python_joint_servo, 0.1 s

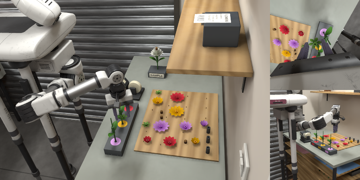R joints 94 103 -69 123 -68 100 -84, 562 -179 221, 0 0 -100, -88 -47 0, 44. Torso joints 636. Base. Camera 910 -976 997, -26 76 -60, 96 25 -10
arm.servo_j([1.634, 1.798, -1.203, 2.153, -1.179, 1.738, -1.470])
arm.gripper.move(0.044)
torso.move(0.636)
base.move(0.000, 0.000, 0.000)

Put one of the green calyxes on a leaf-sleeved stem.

arm.servo_j([1.775, 1.836, -1.138, 2.237, -1.089, 1.732, -1.535])
arm.gripper.move(0.042)
